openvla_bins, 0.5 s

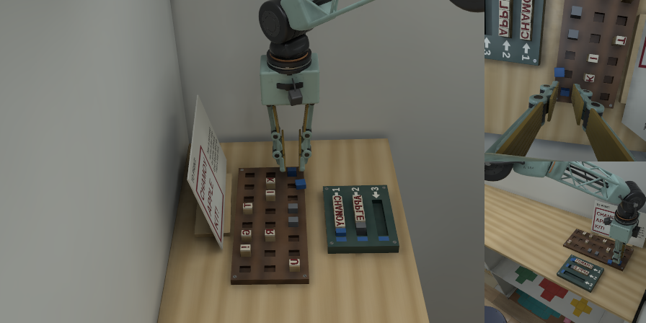R 110 -6 1497, 7 81 59, -100 3 8, 29. Base. Camera 1850, -6 -80 -60

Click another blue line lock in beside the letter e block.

128 141 138 128 128 128 42 128 128 128
